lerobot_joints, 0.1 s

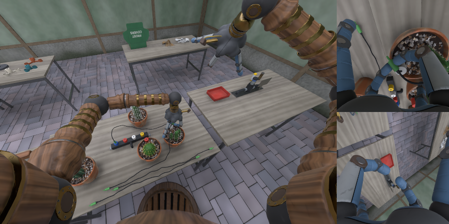R joints 52 92 -60 120 75 -99 98, 702 -223 619, 57 2 -82, 67 -58 46, 25, tips 0 -22 163, 144 0 159, 0 22 163, -144 0 159. L joints 24 71 -99 101 69 -85 137, 601 -22 143, 0 0 -100, -53 -85 0, 8, tips 0 14 161, 115 0 177, 1 -14 162, -129 0 171. Torso joints 453. Base. Camera 115 0 892, 63 2 -77, 3 -100 0
{"right_j1.pos": 51.7, "right_j2.pos": 92.5, "right_j3.pos": -60.0, "right_j4.pos": 119.7, "right_j5.pos": 74.7, "right_j6.pos": -99.5, "right_j7.pos": 97.7, "right_grip.pos": 13, "right_thumb_x.pos": 0.0, "right_thumb_y.pos": -22.3, "right_thumb_z.pos": 162.7, "right_index_x.pos": 144.0, "right_index_y.pos": 0.0, "right_index_z.pos": 159.4, "right_middle_x.pos": 0.0, "right_middle_y.pos": 22.4, "right_middle_z.pos": 162.9, "right_ring_x.pos": -144.0, "right_ring_y.pos": 0.0, "right_ring_z.pos": 159.4, "left_j1.pos": 24.1, "left_j2.pos": 70.6, "left_j3.pos": -98.9, "left_j4.pos": 100.9, "left_j5.pos": 69.0, "left_j6.pos": -85.4, "left_j7.pos": 136.9, "left_grip.pos": 4, "left_thumb_x.pos": 0.0, "left_thumb_y.pos": 14.0, "left_thumb_z.pos": 161.4, "left_index_x.pos": 115.0, "left_index_y.pos": 0.1, "left_index_z.pos": 177.2, "left_middle_x.pos": 0.6, "left_middle_y.pos": -13.9, "left_middle_z.pos": 161.6, "left_ring_x.pos": -129.1, "left_ring_y.pos": 0.3, "left_ring_z.pos": 171.1, "t1.pos": 453.2, "forward.pos": 0.0, "left.pos": 0.0, "turn_left.pos": 0.0}

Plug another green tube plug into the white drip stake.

{"right_j1.pos": 51.7, "right_j2.pos": 92.5, "right_j3.pos": -60.0, "right_j4.pos": 119.7, "right_j5.pos": 74.7, "right_j6.pos": -99.5, "right_j7.pos": 97.7, "right_grip.pos": 13, "right_thumb_x.pos": 0.0, "right_thumb_y.pos": -22.6, "right_thumb_z.pos": 162.8, "right_index_x.pos": 146.6, "right_index_y.pos": 0.0, "right_index_z.pos": 156.9, "right_middle_x.pos": 0.0, "right_middle_y.pos": 23.1, "right_middle_z.pos": 163.0, "right_ring_x.pos": -146.6, "right_ring_y.pos": 0.0, "right_ring_z.pos": 156.9, "left_j1.pos": 24.4, "left_j2.pos": 70.3, "left_j3.pos": -99.2, "left_j4.pos": 101.1, "left_j5.pos": 68.6, "left_j6.pos": -85.2, "left_j7.pos": 137.0, "left_grip.pos": 0, "left_thumb_x.pos": 0.0, "left_thumb_y.pos": 8.6, "left_thumb_z.pos": 157.1, "left_index_x.pos": 115.7, "left_index_y.pos": 0.1, "left_index_z.pos": 176.8, "left_middle_x.pos": 0.1, "left_middle_y.pos": -4.2, "left_middle_z.pos": 155.3, "left_ring_x.pos": -129.2, "left_ring_y.pos": 0.3, "left_ring_z.pos": 171.0, "t1.pos": 453.1, "forward.pos": 0.0, "left.pos": 0.1, "turn_left.pos": 0.0}
